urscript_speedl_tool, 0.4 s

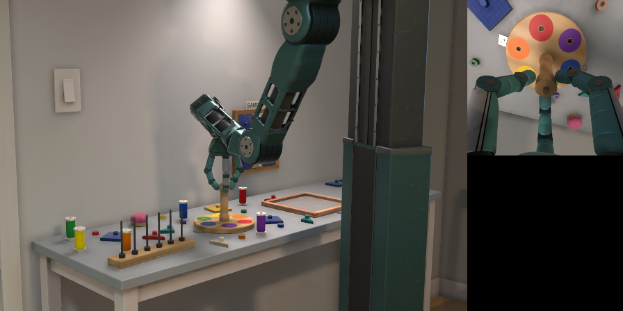R -25 361 1814, 0 100 0, -81 0 -58, 31, tips 0 -24 152, 21 12 152, -20 12 152. Base. Camera 481, 0 15 99, 100 -1 0

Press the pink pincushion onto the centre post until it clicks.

speedl(in_tool([-0.001, 0.000, -0.012, 0.00, 0.00, -0.04]), a=5)
rq_move(182)
set_thumb([0.000, -0.005, 0.003])
set_index([0.001, 0.002, 0.000])
set_middle([-0.005, 0.003, 0.002])
set_base([0.000, 0.000, 0.000])
